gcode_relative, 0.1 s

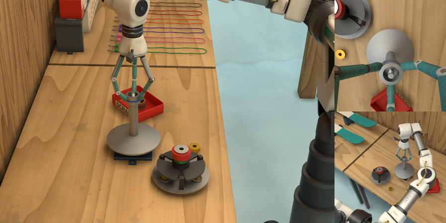R 643 -13 203, 0 1 -100, 79 -61 0, 36, tips 0 -22 198, 20 14 199, -22 14 199. Camera 689 1416 1082, -9 -83 -55, -100 9 2

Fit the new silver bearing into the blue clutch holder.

G91 G1 X-0.1 Y-0.4 Z-13.3 A0.0 B0.0 C0.0 S36.3
